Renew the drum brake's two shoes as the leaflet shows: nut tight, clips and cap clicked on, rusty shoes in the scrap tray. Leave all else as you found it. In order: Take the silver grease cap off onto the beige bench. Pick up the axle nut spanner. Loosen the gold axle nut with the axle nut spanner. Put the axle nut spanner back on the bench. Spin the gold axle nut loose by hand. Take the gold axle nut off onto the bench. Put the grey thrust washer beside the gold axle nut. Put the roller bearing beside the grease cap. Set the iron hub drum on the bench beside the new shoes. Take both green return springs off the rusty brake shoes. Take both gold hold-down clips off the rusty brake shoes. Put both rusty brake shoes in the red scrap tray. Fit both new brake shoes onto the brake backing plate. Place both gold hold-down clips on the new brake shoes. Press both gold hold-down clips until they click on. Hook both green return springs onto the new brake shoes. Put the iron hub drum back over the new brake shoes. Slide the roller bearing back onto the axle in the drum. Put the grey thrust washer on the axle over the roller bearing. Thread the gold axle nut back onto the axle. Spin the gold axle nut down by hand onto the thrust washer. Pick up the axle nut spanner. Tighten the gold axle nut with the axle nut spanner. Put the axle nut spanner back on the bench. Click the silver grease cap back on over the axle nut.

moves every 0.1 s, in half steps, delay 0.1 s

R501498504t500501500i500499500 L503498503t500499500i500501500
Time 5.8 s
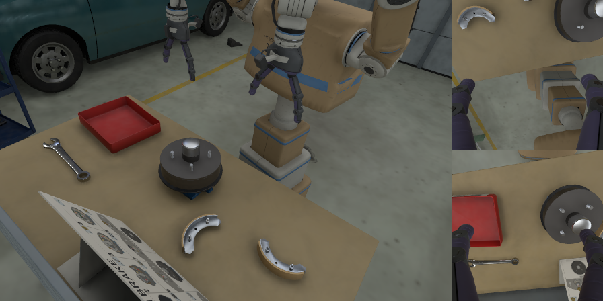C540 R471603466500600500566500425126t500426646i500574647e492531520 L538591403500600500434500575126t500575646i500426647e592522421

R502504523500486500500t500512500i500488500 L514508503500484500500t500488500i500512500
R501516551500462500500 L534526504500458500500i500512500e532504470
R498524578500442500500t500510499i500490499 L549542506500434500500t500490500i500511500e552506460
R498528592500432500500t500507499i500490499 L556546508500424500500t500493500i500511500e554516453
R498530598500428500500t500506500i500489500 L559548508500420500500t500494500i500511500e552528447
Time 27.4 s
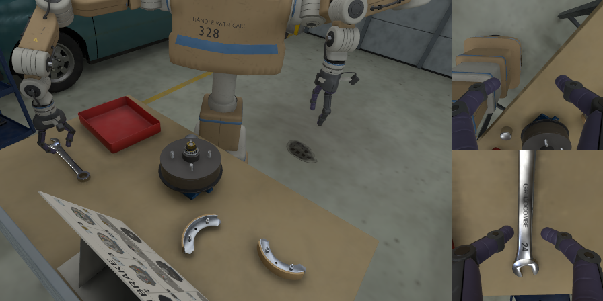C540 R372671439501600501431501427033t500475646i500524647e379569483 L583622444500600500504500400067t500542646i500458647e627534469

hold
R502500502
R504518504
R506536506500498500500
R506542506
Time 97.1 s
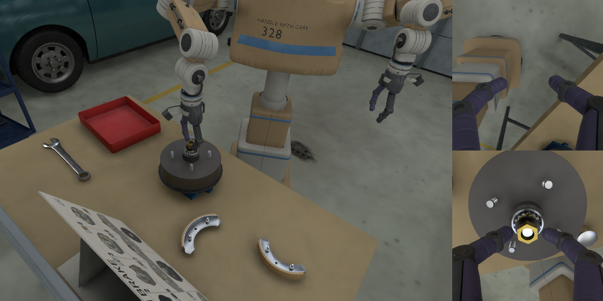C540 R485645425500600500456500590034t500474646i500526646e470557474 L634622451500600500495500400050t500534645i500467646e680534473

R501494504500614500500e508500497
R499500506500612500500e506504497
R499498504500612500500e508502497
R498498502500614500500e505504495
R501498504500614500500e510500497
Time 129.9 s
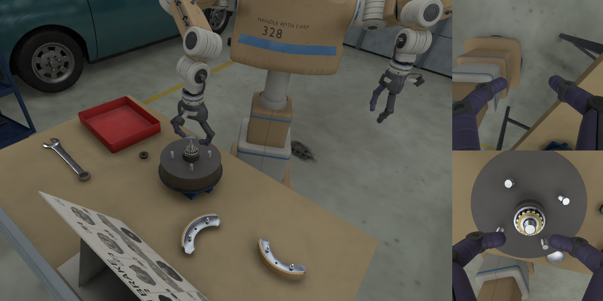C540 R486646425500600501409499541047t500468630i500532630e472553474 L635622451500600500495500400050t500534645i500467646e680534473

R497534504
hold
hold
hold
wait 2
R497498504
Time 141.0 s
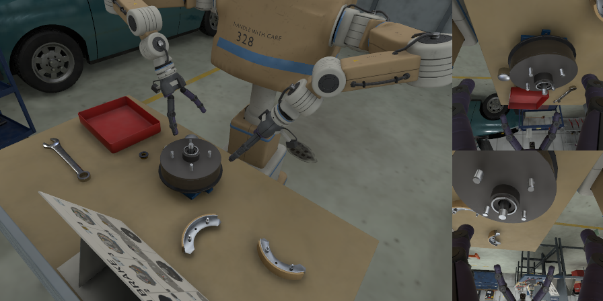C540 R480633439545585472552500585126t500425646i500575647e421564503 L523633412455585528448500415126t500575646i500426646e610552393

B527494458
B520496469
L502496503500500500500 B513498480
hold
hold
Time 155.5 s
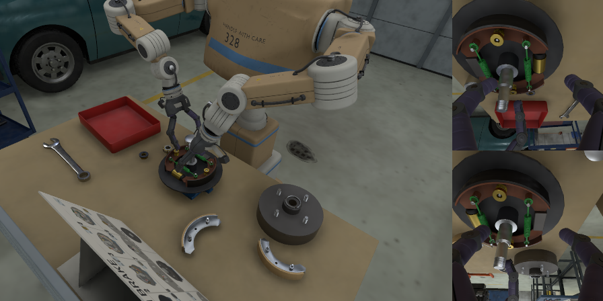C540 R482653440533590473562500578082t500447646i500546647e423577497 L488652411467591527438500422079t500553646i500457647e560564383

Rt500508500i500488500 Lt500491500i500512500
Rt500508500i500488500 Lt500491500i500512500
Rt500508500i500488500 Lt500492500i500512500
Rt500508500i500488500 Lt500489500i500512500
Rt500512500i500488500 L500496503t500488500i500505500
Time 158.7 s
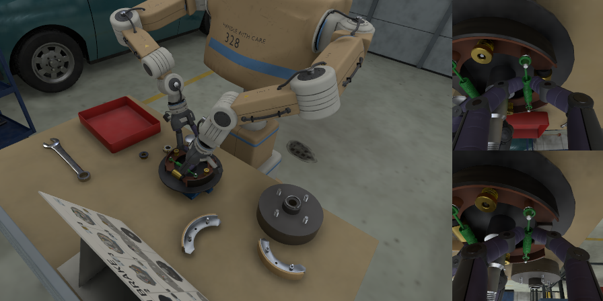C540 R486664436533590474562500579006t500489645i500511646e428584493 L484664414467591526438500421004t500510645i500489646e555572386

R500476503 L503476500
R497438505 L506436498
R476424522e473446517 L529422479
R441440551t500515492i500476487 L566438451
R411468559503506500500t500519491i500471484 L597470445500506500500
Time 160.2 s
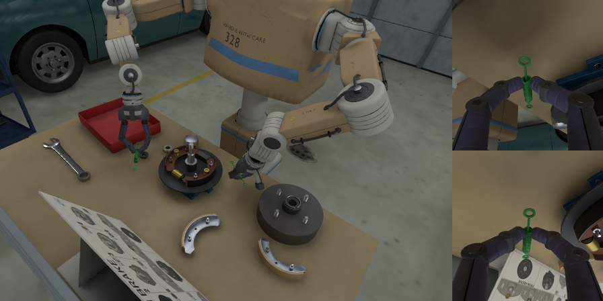C540 R439659426504592462600499508005t500489645i500511646e421579503 L527676419484590540407500463004t500510645i500489646e578576378

R471592474494526502500 L501518502
R488600492e533554481
R497580500e527542486
R503546500e518526490
R504520502 Le493498501
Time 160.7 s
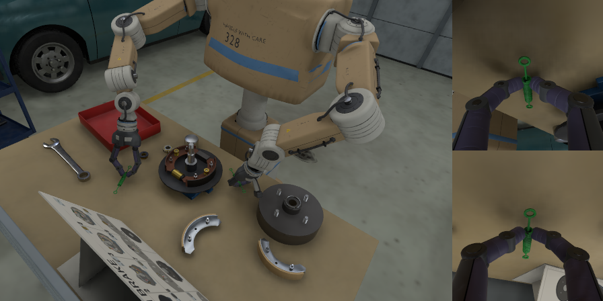C540 R431679419495591459599499486004t500490645i500511646e428590498 L527682419484591539407500463004t500510645i500489646e577580379

Rt500527483i500459470
Rt500522488i500466478
R501498502498500501500t500516492i500473485
Rt500512495i500478489
Rt500513494
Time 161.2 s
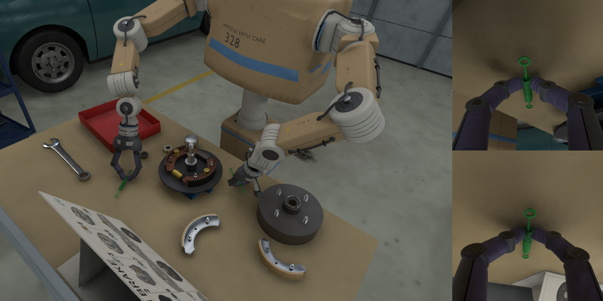C540 R431682419494591458599500486005t500489645i500511646e429592497 L527682419484591539407500463004t500510645i500489646e577580379

Rt500507497i500488495 Lt500484492i500526486
R501496504t500501500i500499500 Lt500501500i500501500
Rt500499500i500502500 L501496502t500502500i500498500
Rt500497500i500504500 Lt500503500i500496500
Rt500497499 Lt500503500
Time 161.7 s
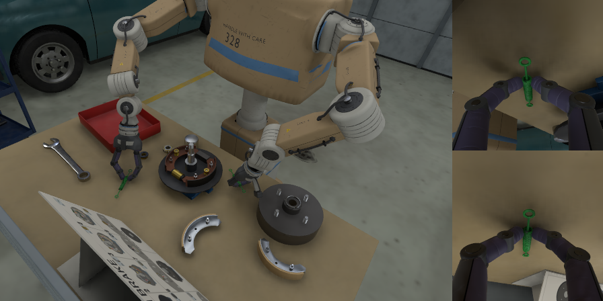C540 R431682419494590458599500486009t500487646i500513647e428592498 L527682419484591539407500463009t500512645i500487647e577580379

Li500498500
Lt500502500i500498500
R501488502t500497500i500505500 L501488502t500505500i500495500
R501456502t500496501i500505500 L501452502t500505501
R501420502t500496501 L498412501t500504501
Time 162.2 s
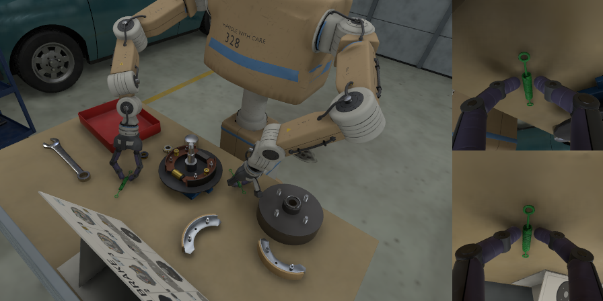C540 R432681419494590458599500486016t500483645i500516646e428592498 L528681419484591539407500463017t500517645i500483646e577579379

R505390503t500497501i500502500 L490382500e510418490
R513386507503496500500 L479382499497496497500t500501500
R530404514509480505500i500501500 L453410497489478486500t500501500
R552442522519460510500 L431452494478460476500
R570470528524446514500 L410478491473450473500
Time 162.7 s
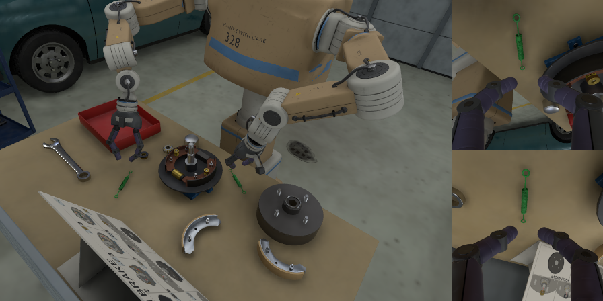C540 R436657421495592460600503495024t500479646i500520646e423577498 L521656418485593532412502453025t500521646i500479646e572560379

R580486535526440513500 L403492489471448477500
R586494539526436510500 L411498492473452483500
R588496539526434507500 L429500496476460489500
R592496536525432505500e542472450 L462500498485478494500
R587496535522436505500e546462449 L487500500
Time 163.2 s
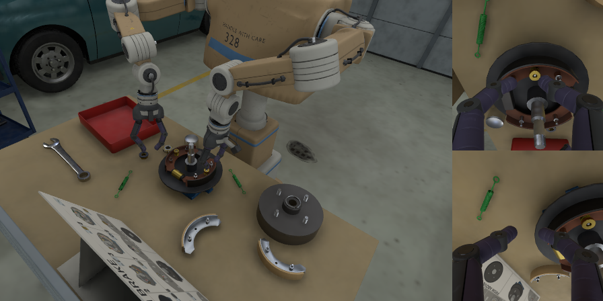C540 R456655430503598480587508549025t500479646i500521646e431571487 L500655414493600507437501422025t500521646i500479646e547558391

R576498531520442502500e544470456
R560500523514454499500e536478465
R535500515509474498500
R512498508504492499500 L501498502
hold
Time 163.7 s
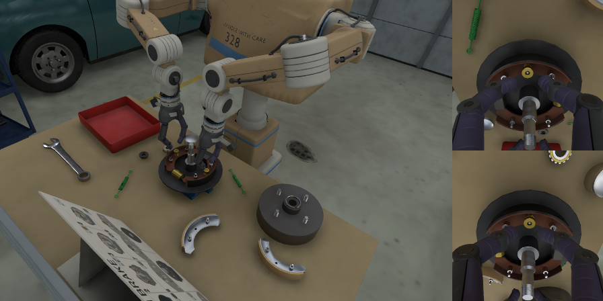C540 R471655436507600494562501578025t500479646i500521646e438566480 L499655414493600506438500422025t500521646i500479646e547558392

hold
R503518500 L501518504
R506538498 L499538506
R504542499 L498542504
R503532500 L498532504
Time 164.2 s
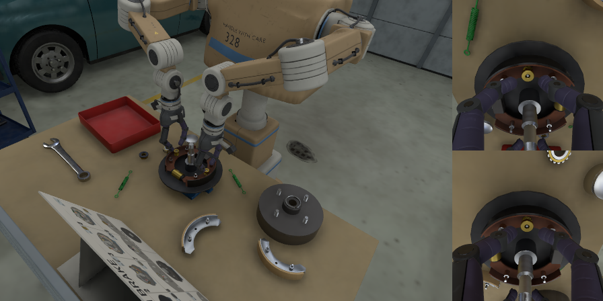C540 R472660436507600495562500578025t500479646i500521646e439570479 L499661415494600506438501422025t500521646i500479646e545563392

R501518502 L503518503498498501500
hold
hold
hold
Rt500505500i500496500 Lt500495500i500504500
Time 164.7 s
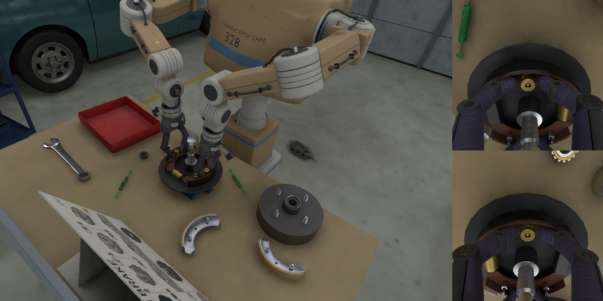C540 R472664436507600495562500578025t500479646i500521646e440571479 L499664415493600505439500421025t500521646i500479646e545565392

hold
Rt500505500i500496500 Lt500495500i500504500
Rt500505500i500496500 Lt500495500i500504500
Rt500501500i500496500 Lt500499500i500504500
Rt500501499i500499500 Lt500501500i500501500
Rt500513494i500482492 Lt500487494i500518492
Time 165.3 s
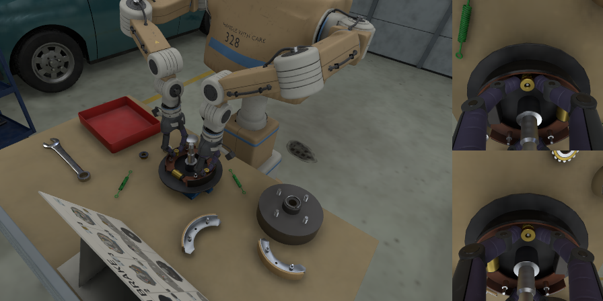C540 R472664436507600495562500578015t500484646i500516647e440571479 L499664415493600505439500421016t500517647i500484647e545565392

Rt500526486i500466480 Lt500474486i500534480
Rt500534479i500456468 Lt500466479i500544469
Rt500532480i500457469 L501496502
Ri500457470 Lt500468481
Rt500531481 Lt500469481
hold
R501494504 L501494502
R501486504 L501486502
R501478504 L503478503500502500500
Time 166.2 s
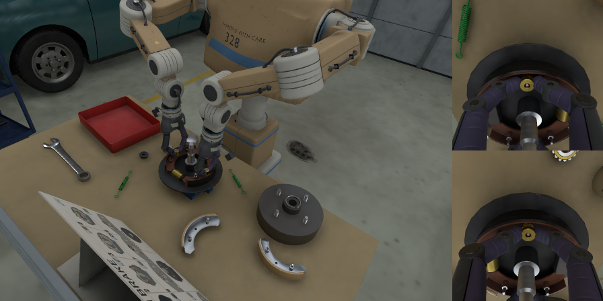C540 R472664435507600495562500578010t500487645i500514645e440571479 L499664414493600505439500421010t500513645i500486646e545565393

R501480504 L503478503
Rt500526486i500463477
Rt500521490i500470484 Lt500474486i500537476
Rt500522489i500468482 Lt500480490i500530483
R500490503t500521489i500470483 L501492502t500485494i500522490
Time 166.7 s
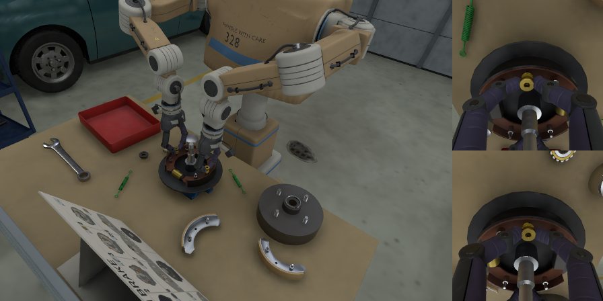C540 R472662436507600495562500578010t500487645i500514645e439570479 L499661415493600505438500422010t500513645i500486646e545563392

R500462503t500516493i500478489 L503464500t500490497i500516494
R490440503t500509497i500487495 L509442495t500491497i500513495e514456491
R457468501t500508497i500489496 L532468476t500492497i500511496
R421518498i500488496 L560518454t500490496i500512495
R404556496t500507498i500491497 L571558442
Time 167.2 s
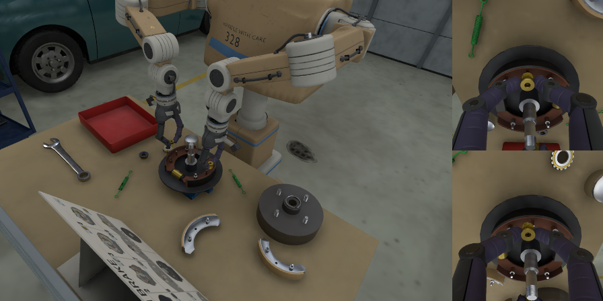C540 R466655436507600495562500578012t500486646i500515646e437565481 L503655411493600505438500422012t500515646i500486646e549557390

R409572496 L567574443t500491496i500512495
R432584502t500508497i500489496 L552586460t500492497i500511496
R457590504t500509496i500487495 L535590477i500512495
R481574502t500510496i500486494 L516572492t500491496i500514494
R496550501t500511495i500484493 L504546499t500490496i500515494
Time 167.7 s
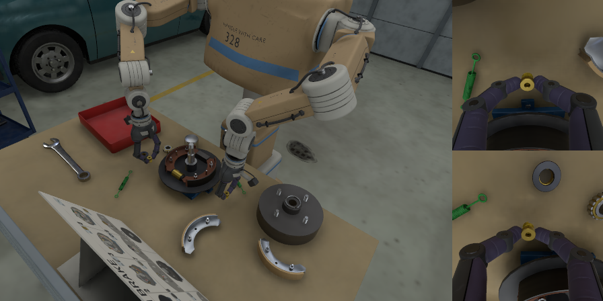C540 R447677435507600496562499578012t500486646i500515646e435578484 L516677400494600506438501422012t500514646i500485646e560572383

R501526502t500512495i500483493 L500522503t500488495i500516493
Rt500510496i500486494 L500506503
Rt500506498i500491497 L501498502t500489495
Rt500504498i500493497
Rt500504499i500495498 Lt500493497i500510496
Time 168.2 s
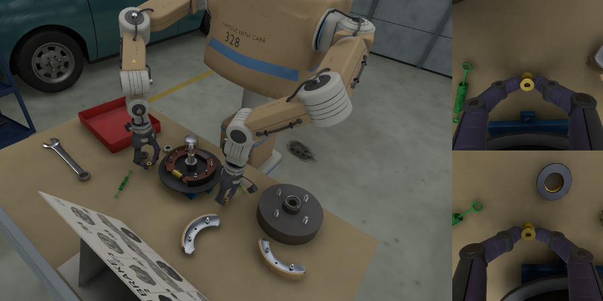C540 R447681435507600495562500578012t500486646i500515646e437581484 L516681400493600505438500422012t500514646i500485646e560574384

Rt500502499i500498499 Lt500498499i500504499
Rt500499500i500501500 Lt500501500i500499500
Rt500497500i500503500 Lt500503500i500497500
Rt500495500i500504500 Lt500504500i500496500
hold
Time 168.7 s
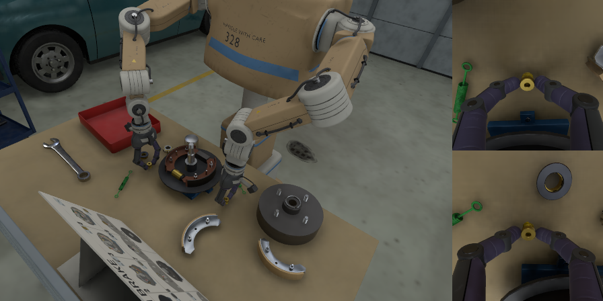C540 R447681435507600495562500578018t500483646i500518646e437581484 L516681400493600505438500422017t500517646i500483646e560574384

Rt500497500 Lt500503500
Rt500498500 Lt500502500i500498500
hold
Lt500501500
L501496502
R503484503 L501484502
R501472502 L501474502
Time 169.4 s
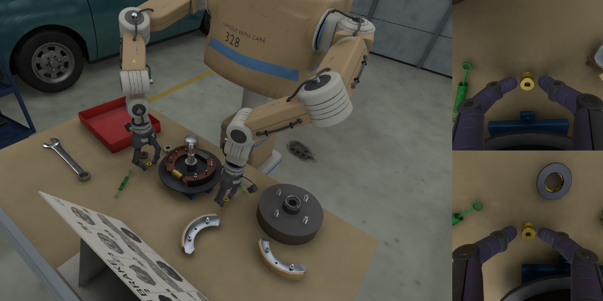C540 R448681435507600495562500578025t500479646i500520646e437581484 L516680400493600505438500422025t500521646i500479646e560574384

R500476503 L501478502
L500488503
hold
hold
R505458503t500505500i500496500 L498458504t500496500i500504500
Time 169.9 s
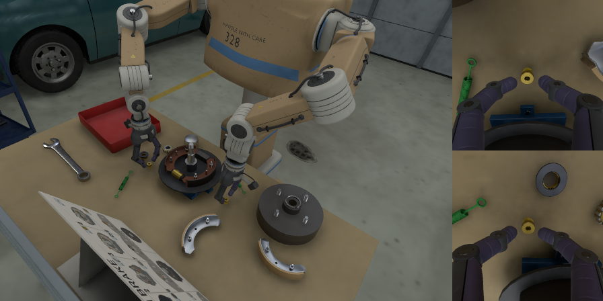C540 R447677435507600495562500578025t500479646i500520646e435578484 L516677400493600505438500422025t500521646i500479646e560572383

R512424506498494501500 L495422507500494500500
R522424508496466501500i500496500 L486424511503466497500t500496500i500504500
R534452513494434502500t500504499i500495499 L480452516506436495500t500497499i500505498
R544466513494418505500t500501500i500501500e505460491 L470468520508418494500t500501500i500501500
R550470514494414505500i500500501 L468472521506414495500t500496499i500506498
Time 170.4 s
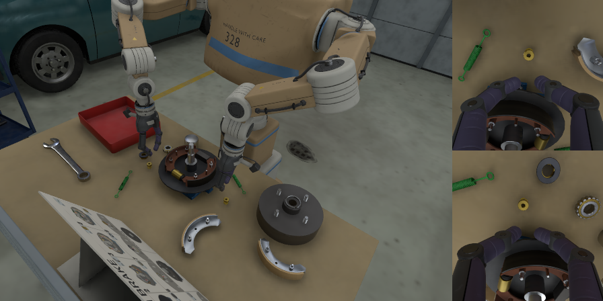C540 R454663436507600493529505596013t500485646i500515646e432567485 L511663403493600506471504404015t500516645i500485645e560566383

R551472515494414505500 L466474522506414495500t500492497i500511496
R551472515494416505500t500499500 L466474522506416495500t500489496i500515494
R548474515494418505500 L466474522508416494500t500503502i500495503e470500517
R548478515494420505500 L468478521508418494500
R543496514494428505500 L472494520506426495500i500491504
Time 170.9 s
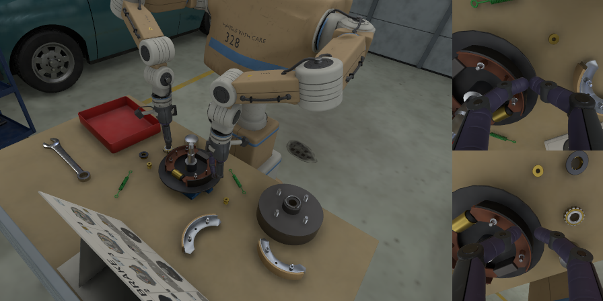C540 R465658439507599493462509592015t500484646i500516647e434560483 L503658407493600507538509408004t500512645i500491645e555567386

R536516509495442504500 L477516516505442496500i500496501
R521534506497466503500 L486534509502466499500
R508540504 L497540505
R500528503 L503526503
L501508502
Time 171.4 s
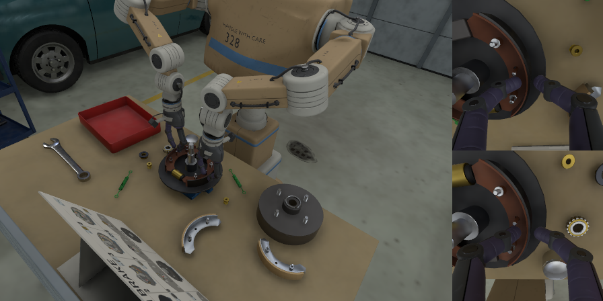C540 R471664441507599492433510573015t500484646i500516647e438562480 L499664410493600507567510427014t500516646i500485647e550572389

hold
R503496503
Rt500505500i500494500 Lt500494500i500505500
hold
Rt500505500i500494499 Lt500494500i500505500
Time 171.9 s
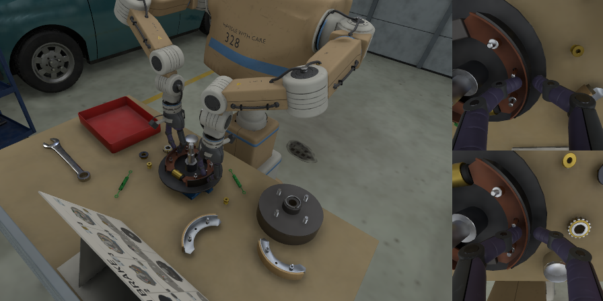C540 R471665441507599492433511573010t500486646i500513647e438563480 L499665410493599507567510427009t500513646i500487647e550573389

Rt500505500i500498499 L503498503t500500499i500506500
Rt500505500 Lt500501499i500506500
Rt500501500i500497499 Lt500492497i500508496
Rt500512494i500478490 Lt500478490i500525485
Rt500523485i500462476 Lt500468481i500538471
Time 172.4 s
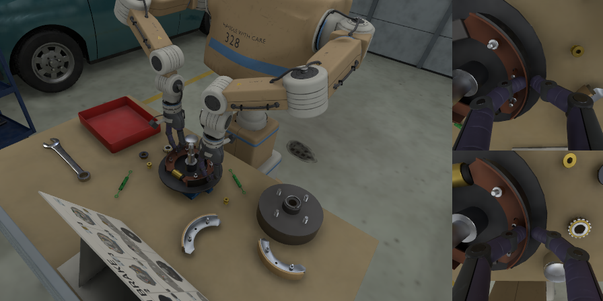C540 R471665441507599492433511574004t500491647i500512647e438563480 L499665410493599507567510426002t500511646i500492647e550573389

Rt500531478i500455464 Lt500467478i500543465
Ri500456465
hold
hold
Ri500455465 Lt500469479
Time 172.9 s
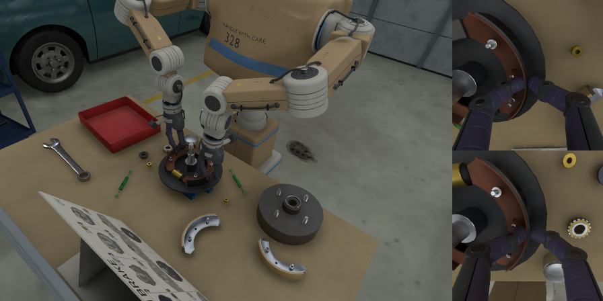C540 R471665441507599492433510574000t500493645i500509646e438563480 L499665409493600507567510427000t500508645i500492646e550573389

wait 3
R501456502 L501454502
R500416497e496440508 L506414501500504500500e508436491
R497386484500508500500e502420509 L531394490498522501500e529408482
R496380473502516499500e509424508 L563402479496544501500t500469480i500544464
R497386464502518499500e515434506 L595416464493564501500e579422467
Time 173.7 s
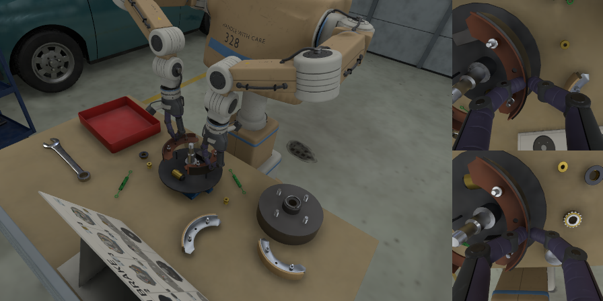C540 R470648439507599492435511576000t500493645i500509646e437553481 L503649408493600507559510420000t500508645i500492646e553563387

R498402466500516500500e518446503 L612430458492576499500e593422471
R499440480500510500500e514468501 L621436456492584496500e602432476
L622438457492586496500e611442484
L620438457493584495500e616450493
L620438457493584495500e617446508
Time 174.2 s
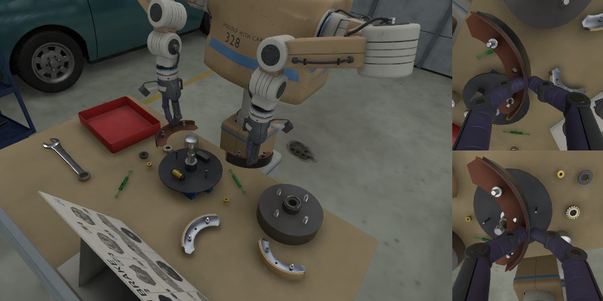C540 R470633433506599491443511581000t500493645i500509646e440542483 L531633397496600503495503400000t500508645i500492646e578544380

L611442462495580494500e609456514
L596450469496570495500e594472517
L560466482498544494500
hold
hold
